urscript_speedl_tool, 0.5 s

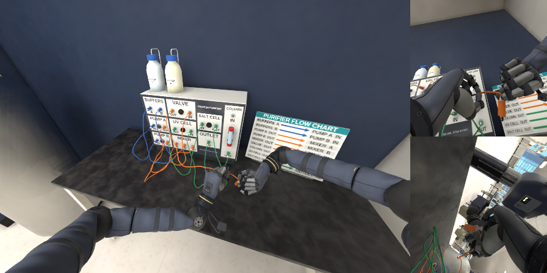R 129 471 359, -93 29 20, -14 21 -97, 6, tips 18 31 107, 18 62 108, 6 43 74, -10 40 66, -22 39 60. L 103 450 399, 69 11 72, 9 97 -23, 0, tips 18 -38 106, 19 -50 107, 7 -45 63, -10 -43 56, -22 -42 51. Base. Head 4 34. Camera 625, 0 56 83, 100 0 0

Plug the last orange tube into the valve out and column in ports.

speedl(in_tool([0.000, 0.000, 0.000, 0.00, 0.00, 0.00]), a=5) # right
rq_move(255) # right
set_thumb([0.000, 0.006, 0.000]) # right
set_index([0.002, -0.015, 0.001]) # right
set_middle([0.000, 0.000, 0.000]) # right
set_ring([0.000, 0.000, 0.000]) # right
set_little([0.000, 0.000, 0.000]) # right
speedl(in_tool([0.000, 0.000, 0.000, 0.00, 0.00, 0.00]), a=5) # left
rq_move(255) # left
set_thumb([0.000, 0.000, 0.000]) # left
set_index([0.000, 0.000, 0.000]) # left
set_middle([0.000, 0.000, 0.000]) # left
set_ring([0.000, 0.000, 0.000]) # left
set_little([0.000, 0.000, 0.000]) # left
set_base([0.000, 0.000, 0.000])
set_head([0.00, 0.00])
